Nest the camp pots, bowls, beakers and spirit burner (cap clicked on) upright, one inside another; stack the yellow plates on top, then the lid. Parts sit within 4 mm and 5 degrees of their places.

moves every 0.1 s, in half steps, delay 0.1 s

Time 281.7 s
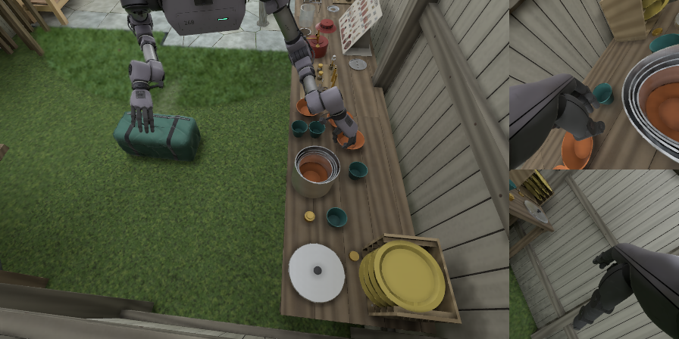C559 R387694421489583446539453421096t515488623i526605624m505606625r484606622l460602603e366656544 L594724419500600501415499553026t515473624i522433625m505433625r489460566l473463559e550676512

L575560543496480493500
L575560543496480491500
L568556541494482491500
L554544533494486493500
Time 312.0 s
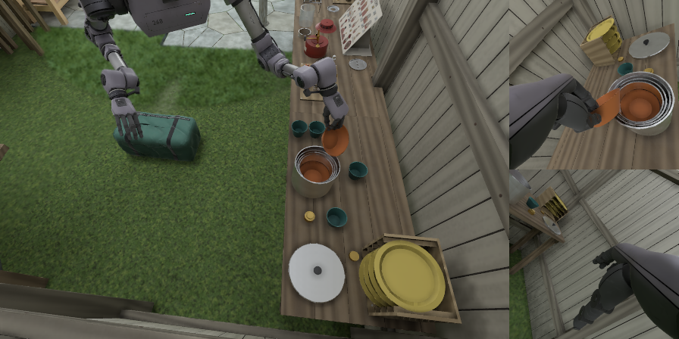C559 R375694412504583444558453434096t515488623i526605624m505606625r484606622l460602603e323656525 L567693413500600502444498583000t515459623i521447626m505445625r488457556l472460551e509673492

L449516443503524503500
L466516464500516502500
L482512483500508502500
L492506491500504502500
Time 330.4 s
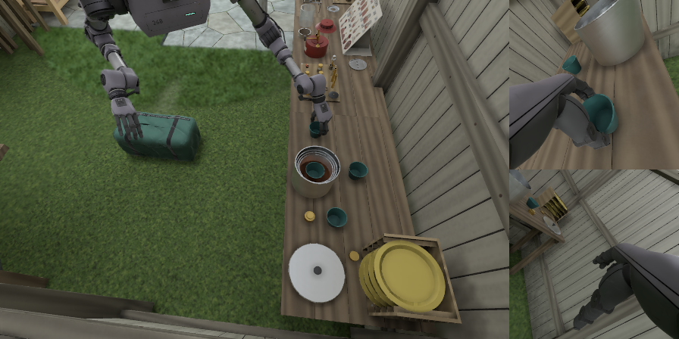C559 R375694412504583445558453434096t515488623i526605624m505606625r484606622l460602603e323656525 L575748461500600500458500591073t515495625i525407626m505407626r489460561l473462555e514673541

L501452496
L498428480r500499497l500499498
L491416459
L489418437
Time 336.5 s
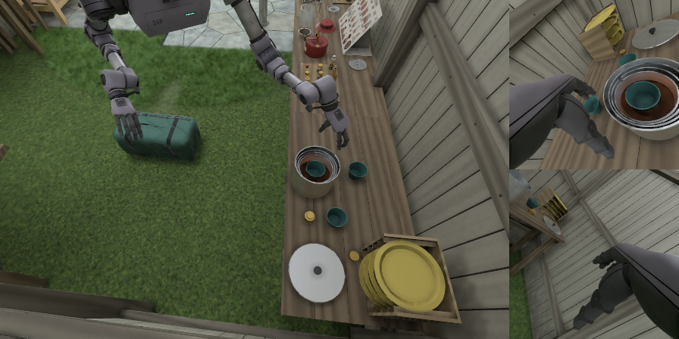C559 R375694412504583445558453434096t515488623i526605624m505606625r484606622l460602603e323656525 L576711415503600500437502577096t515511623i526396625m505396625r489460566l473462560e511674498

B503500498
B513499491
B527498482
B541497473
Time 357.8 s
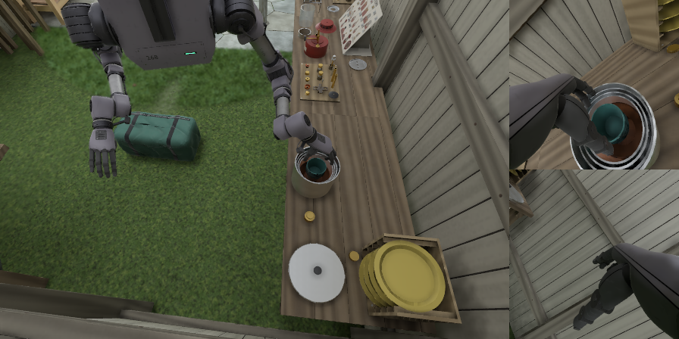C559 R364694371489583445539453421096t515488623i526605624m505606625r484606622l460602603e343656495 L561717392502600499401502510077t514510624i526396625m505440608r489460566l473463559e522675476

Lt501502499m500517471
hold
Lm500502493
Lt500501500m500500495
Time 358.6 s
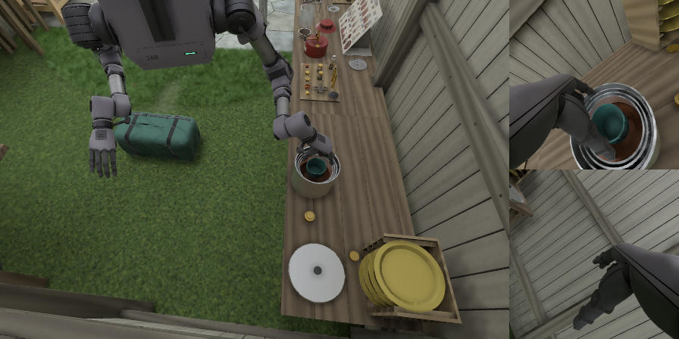C559 R364694371489583445539453421096t515488623i526606624m505606625r484606622l460602603e343656495 L561717392502600499401502510069t515511623i526398625m505456574r489460566l473463559e522675476

L500474500t500489501i499509500
Lt500491500i499509500
L500494500t500491500i499509500
Lt500490500i499510500
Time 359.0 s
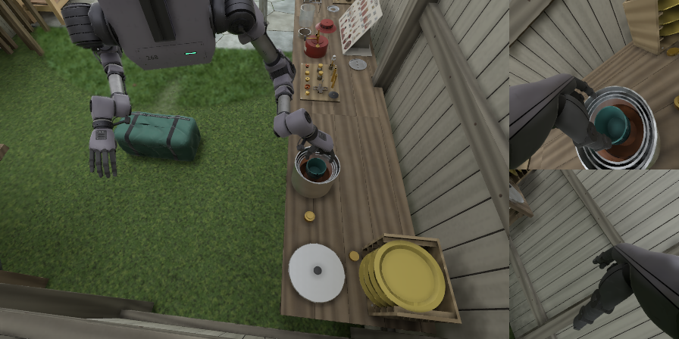C559 R364694371489583445539453421096t515488623i526606624m505606625r484606622l460602603e343656495 L561714392502600499401502510049t515497625i524410626m505457574r489460566l473463559e525674476

Lt500490500i499510500
Lt500496500i500504500
Lt500497500i500504500
hold
Lt500501500i500501500 B506505494
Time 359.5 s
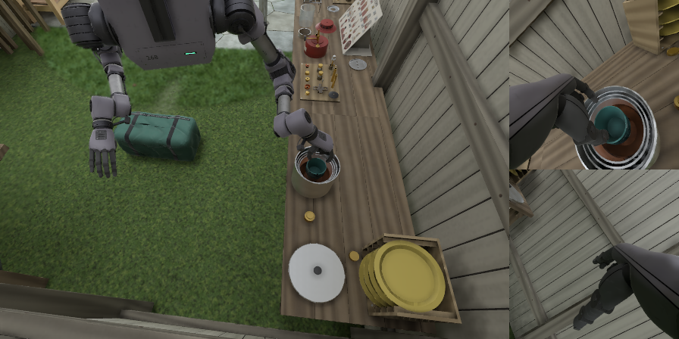C559 R364694371489583445539453421096t515488623i526605624m505606625r484606622l460602603e343656495 L561713392502600499401502510035t515488625i524419626m505457574r489460566l473463559e525674476

Lt500499500i500501500 B516512484
Lt500497500i500506499m500500499 B529521473
Lt499500500i500501500m500499500 B540528463
Lt499500500i500499500m500500501 B547532456
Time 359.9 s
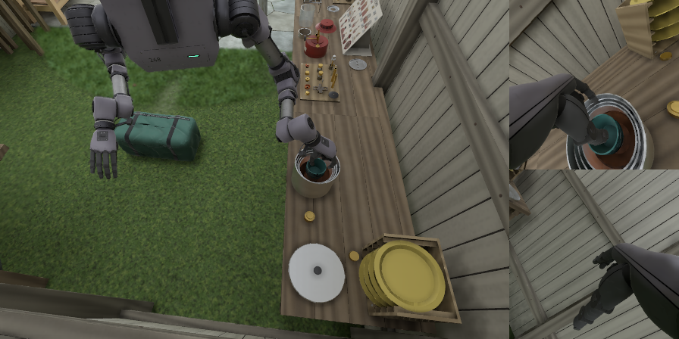C559 R367694368486583446535453419096t515488623i526606624m505606625r484606622l460602603e355656491 L565714378502600499401502515032t515487625i523423625m505456574r489460566l473463559e535674460

Lm500500501 B550534453
B550535453
B547532456
B540528462
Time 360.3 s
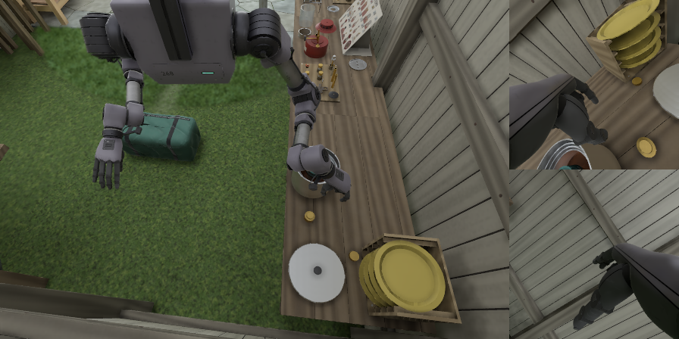C559 R373694358479583448523453415096t515488623i526606624m505606625r484606622l460602603e378656482 L571713340502600499404502529034t515487625i523421626m505456575r489460566l473463559e552674426

B531522471
B519514482
L499502504
hold
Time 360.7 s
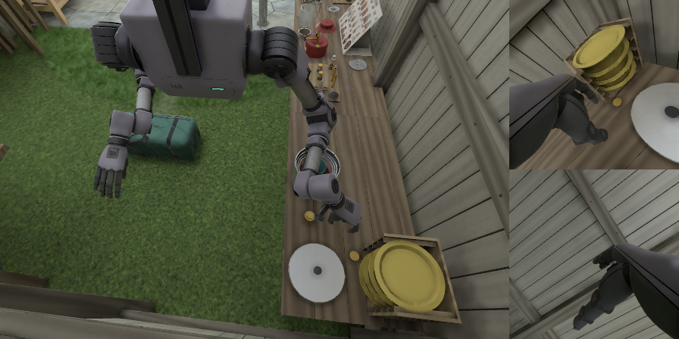C559 R376694352475583450517453413096t515488623i526606624m505606625r484606622l460602603e388656476 L572713319501600499407502536034t515487625i523421626m505456575r489460566l473463559e558674411

hold
hold
hold
hold
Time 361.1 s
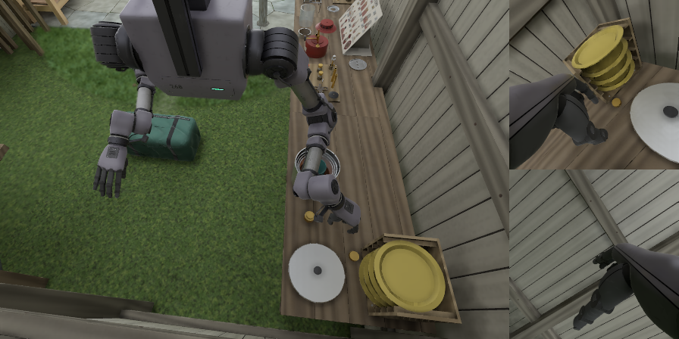C559 R375694352475583450517453413096t515488623i526606624m505606625r484606622l460602603e387656477 L571713320501600499407502536034t515487625i523421626m505456575r489460566l473463559e558674412

L500502500500498500500
L507508492498492500500
L512514487496484499500
L516522486491476498500
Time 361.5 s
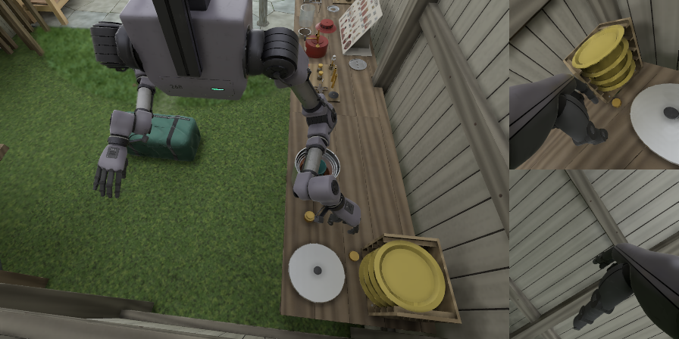C559 R375694352475583450517453413096t515488623i526605624m505606625r484606622l460602603e387656477 L572715319501600498405502532034t515487625i523421626m505456575r489460566l473463559e556675410

L518530488489470498500
L520534488487466499500
L520534488487464497500
L520534488487464497500
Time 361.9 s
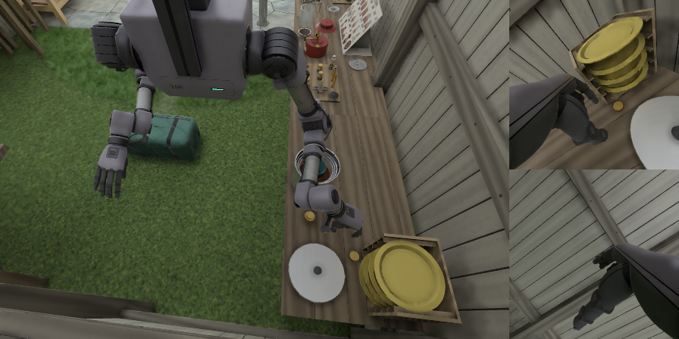C559 R375694352475583450517453413096t515488623i526605624m505606625r484606622l460602603e387656477 L576721316504599490401505510034t515487625i523421626m505456575r489460566l473463559e550679405

L520534490487464497500
L522534489487464497500
L520534488487466499500
L519534486487466499500
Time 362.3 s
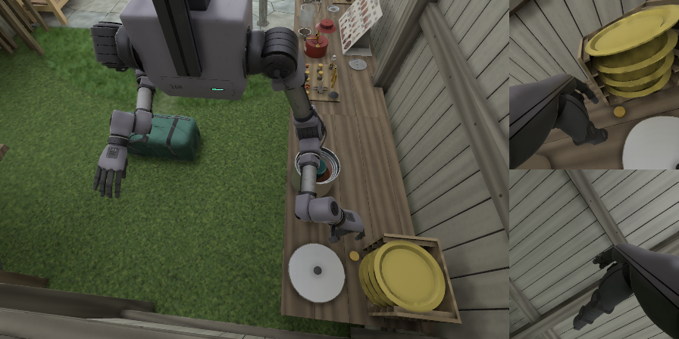C559 R375694352475583450517453413096t515488623i526605624m505606625r484606622l460602603e387656477 L581728314509598483402506483034t515487625i523421626m505456575r489460566l473463559e546681399

L520534488487466497500
L518534488487466497500
L518534488487464497500
L520532488487464499500
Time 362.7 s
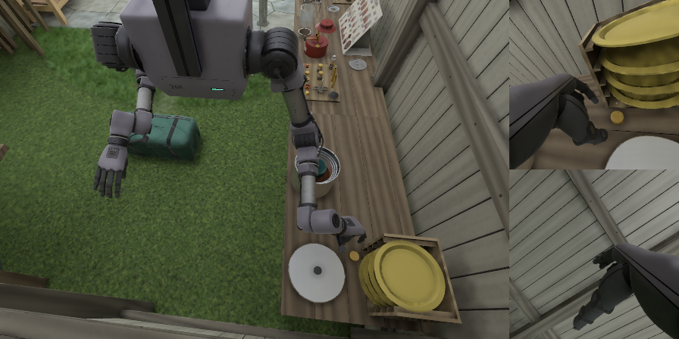C559 R375694352475583450517453413096t515488623i526605624m505606625r484606622l460602603e387656477 L585736311516596477409505458034t515487625i523421626m505456575r489460566l473463559e542682391

L522534487487464499500
L520534488489466498500
L517534486489466496500
L517532486487466497500
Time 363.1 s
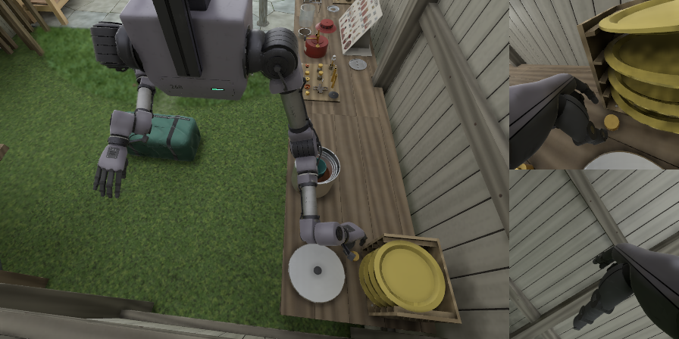C559 R375694352475583450517453413096t515488623i526606624m505606625r484606622l460602603e387656477 L590743308524593474423501436034t515487625i523421626m505456575r489460566l473463559e539681380

L518530488487468499500
L514522491492476500500
L509514494496484499500
L503508497498490498500
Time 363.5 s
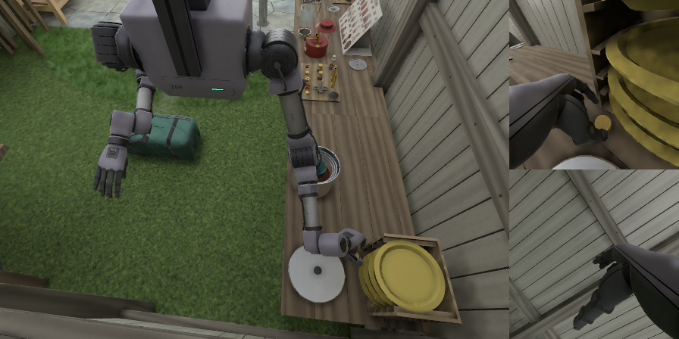C559 R375694352475583450517453413096t515488623i526605624m505606625r484606622l460602603e387656477 L593748305531591472438497422034t515487625i523421626m505456575r489460566l473463559e538679371

L502504500
L502502500
hold
hold
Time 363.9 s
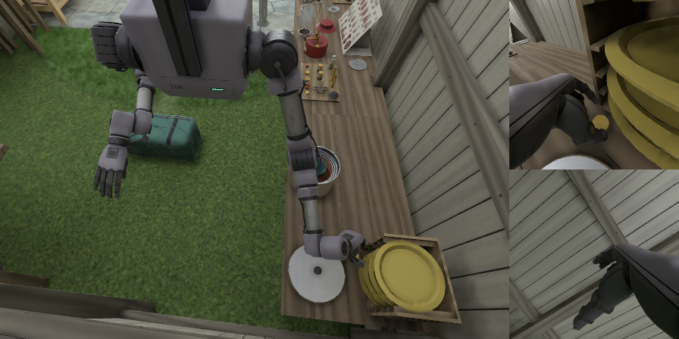C559 R375694352475583450517453413096t515488623i526605624m505606625r484606622l460602603e387656477 L594749305532591472440497420034t515487625i523421626m505456575r489460566l473463559e537679370

hold
L500514500498500500500
L502528500
L500536500
L500536498
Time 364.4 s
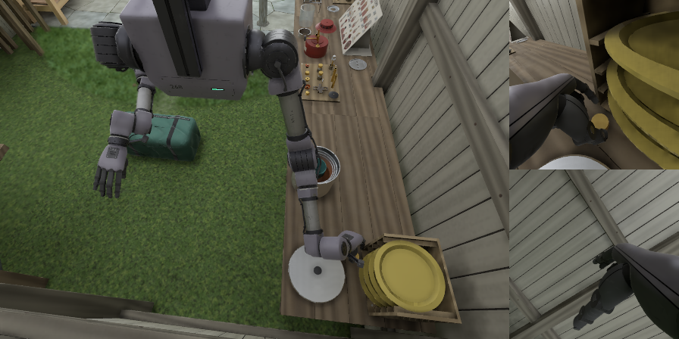C559 R375694352475583450517453413096t515488623i526605624m505606625r484606622l460602603e387656477 L594753305532590472440496420034t515487625i523421626m505456575r489460566l473463559e536678367

L500534500
L500526500
L500514500
L500506500
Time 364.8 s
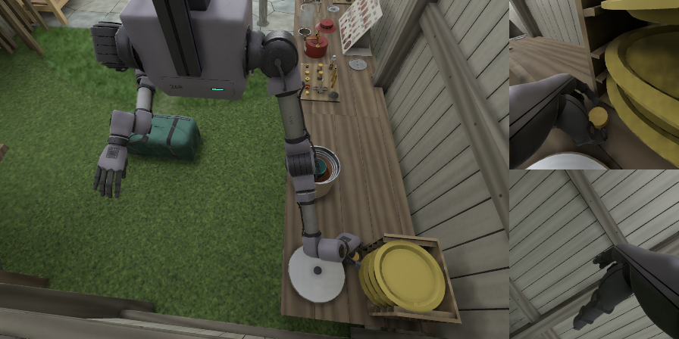C559 R375694352475583450517453413096t515488623i526605624m505606625r484606622l460602603e387656477 L594759305532590472440496420034t515487624i523421626m505456575r489460566l473463559e534677363

hold
Lt500498500i500502500
Lt500495500i499505500
Lt500491500i499508500
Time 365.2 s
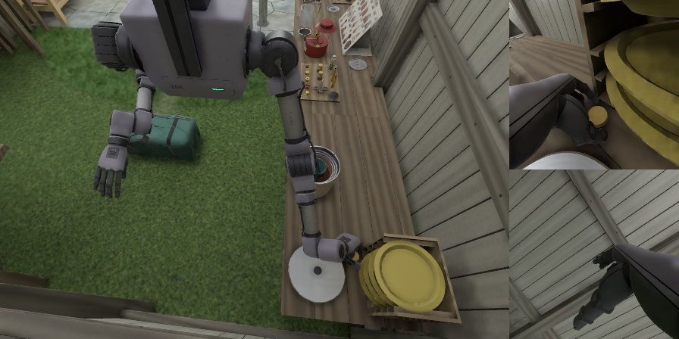C559 R375694352475583450517453413096t515488623i526605624m505606625r484606622l460602603e387656477 L594759305532590471440495420032t515486624i523422626m505456575r489460566l473463559e534677363

Lt500488500i499510500
Lt500488500i499511500
Lt500488500i500506500
Lt500498499i500503499m500500499
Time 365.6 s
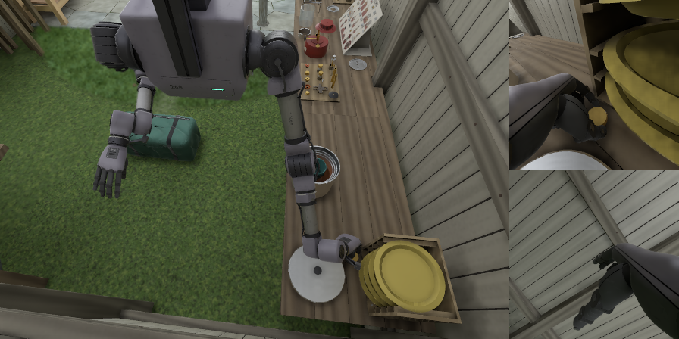C559 R375694352475583450517453413096t515488623i526606624m505606625r484606622l460602603e387656477 L594759304531590471440495420021t515480625i522432626m505456575r489460566l473463559e534677363

Lt500493498i499507498m500500498r500500499l500500499
Lt500489497i499511497m500500497r500500497l500500497
Lt500486497i499510497m500500497
Li499511497m500500497r500500497l500500497
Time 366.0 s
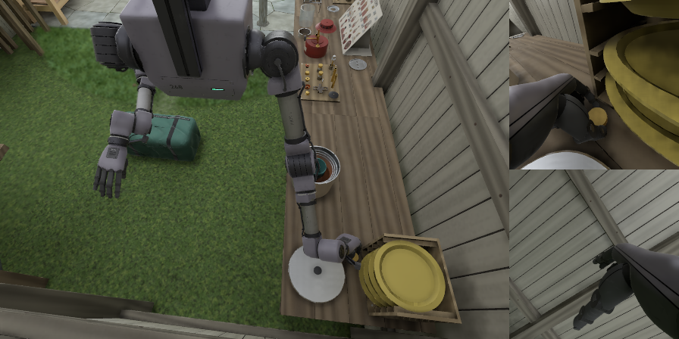C559 R375694352475583450517453413096t515488623i526606624m505606625r484606622l460602603e387656477 L594759304532590471440495420021t515481624i522433626m505456572r489460564l473463557e534677363

Lm500500497r500500497l500500498
L499500504m500500497l500500498
L499478504m500500497r500500497l500499498
L497452507
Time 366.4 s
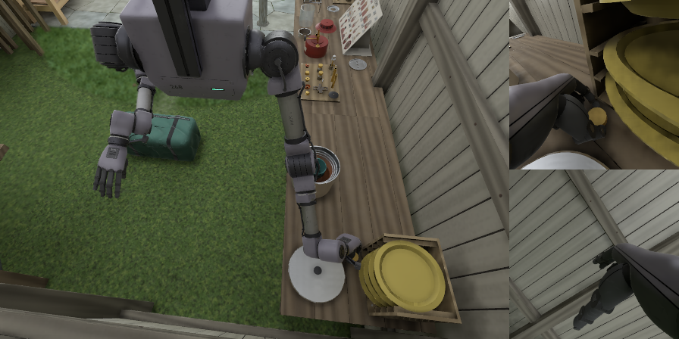C559 R375694352475583450517453413096t515488623i526606624m505606625r484606622l460602603e387656477 L594759305532590471440496420020t514480624i522433626m505456568r489460561l473463554e535677365

L484432520500504500500t502490499i499508498m500500497r500499497l500499498
L463426539500508500500t503489499i499509498m500500497l500499498
L442438562502510500500t503488498i499510497m500500497r500499498
L432460574502512500500t503487498i499512497m500499498r500499499l500499499
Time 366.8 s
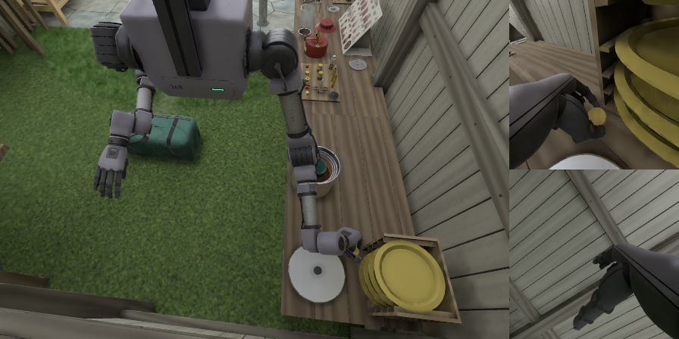C559 R375694352475583450517453413096t515488623i526605624m505606625r484606622l460602603e387656477 L589744310531590470437496422020t514479624i522433626m505456565r488459557l473461552e538683384

L425482577500514500500m500499498r500499499l500499499
L421498582500514500500r500499499
L420514585500514500500r500499499
L421524582500516500500
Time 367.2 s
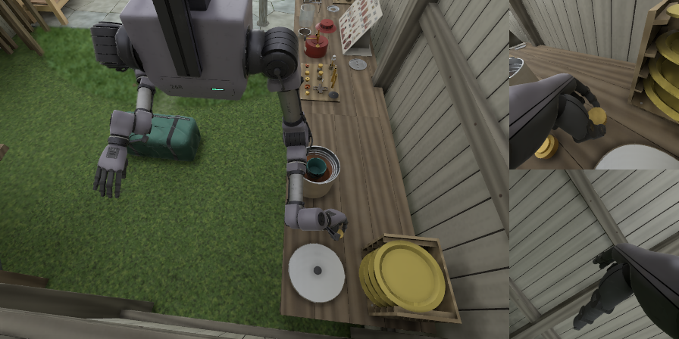C559 R375694352475583450517453413096t515488623i526605624m505606625r484606622l460602603e387656477 L573741327528590468430496428020t515479624i522432626m505455563r488458556l472460551e531686406

L423530580500514500500
L432528572500512500500t502490498i499511497
L446522554500510500500t501493499i499507498m500500501
L463516539500508500500t501494499i499506498m500500502r500500502l500500501
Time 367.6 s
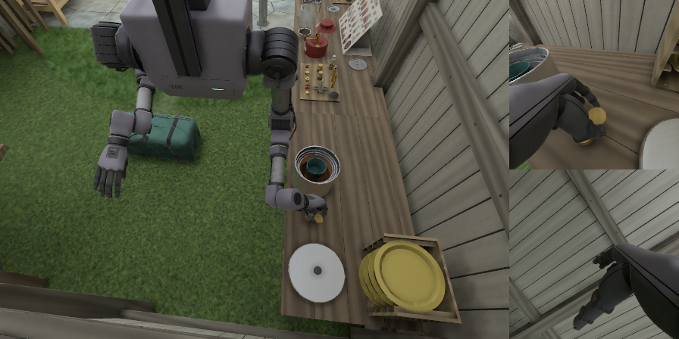C559 R375694352475583450517453413096t515488623i526606624m505606625r484606622l460602603e387656477 L557747342525590465424496436020t515479624i522432626m505455562r488457556l472460551e518684422

L481508518m500501503r500501503l500501502
L493504508t502494499
Lm500500502l500501502
hold
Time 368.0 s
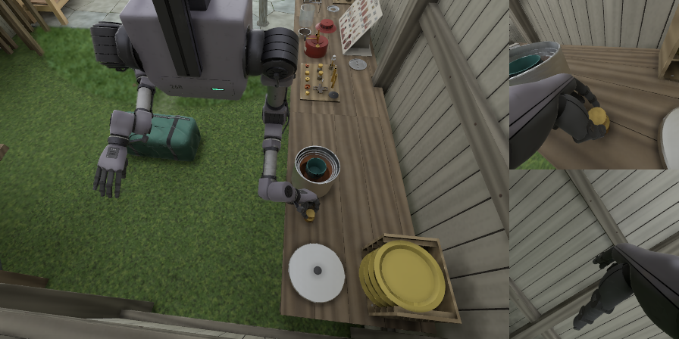C559 R375694352475583450517453413096t515488623i526605624m505606625r484606622l460602603e387656477 L554748346524590465422496438021t515480624i522432625m505456565r488458558l473461553e516684425

L498500500
hold
L500502500
L503508497502502502500
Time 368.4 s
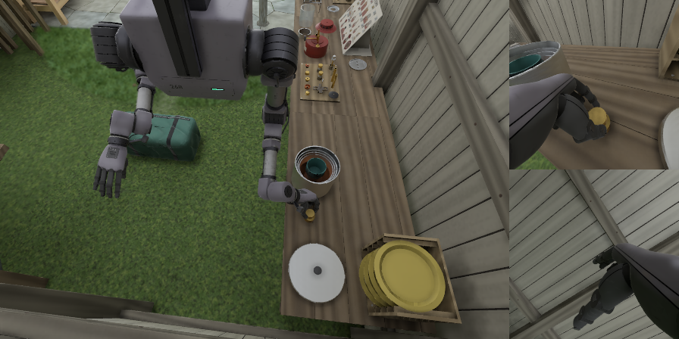C559 R375694352475583450517453413096t515488623i526606624m505606625r484606622l460602603e387656477 L553749346524590465422496438021t516480624i522432625m505456566r488458558l473461554e515684425

L505514497503502503500
L505516497503500503500
L502516500
L500510500
